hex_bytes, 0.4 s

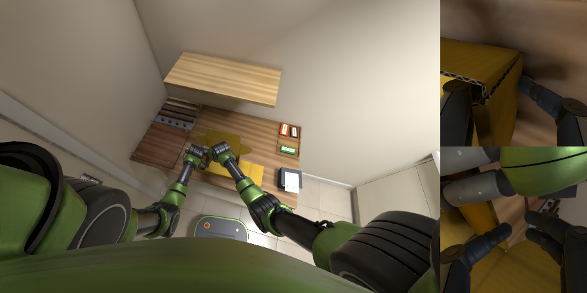R -103 879 446, -65 60 47, -55 -79 25, 14, tips 0 -10 141, 12 21 146, -12 21 147. L -117 961 384, 33 94 -1, -91 32 27, 4, tips 0 12 142, 12 -9 144, -12 -9 145. Base. Head 8 61. Camera 981, 0 88 48, 100 0 0

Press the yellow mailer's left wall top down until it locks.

8047FF8008008008009388007757FB800800800800800800800800800800800800FFF80088B86480077E84D80078D848800800800800800
